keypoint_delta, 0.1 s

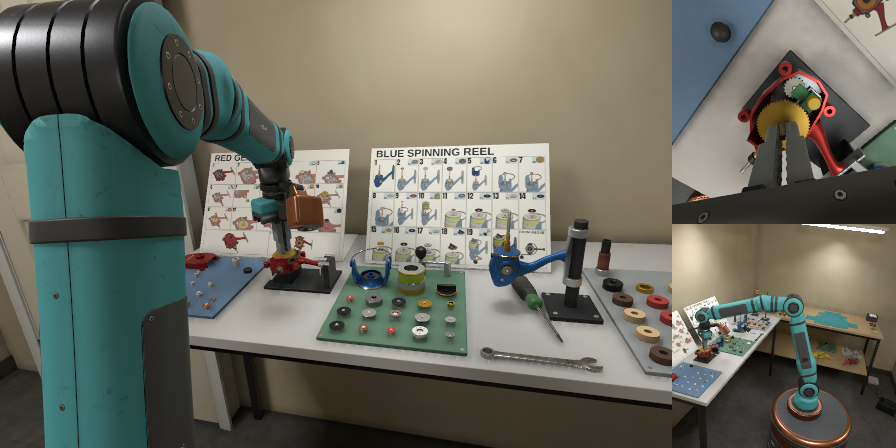R -146 346 859, 0 100 0, 79 0 62, 6. Base. Camera 430, -2 33 94, 100 7 0

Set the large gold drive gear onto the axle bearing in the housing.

R500502500504500503497500498 B500500500
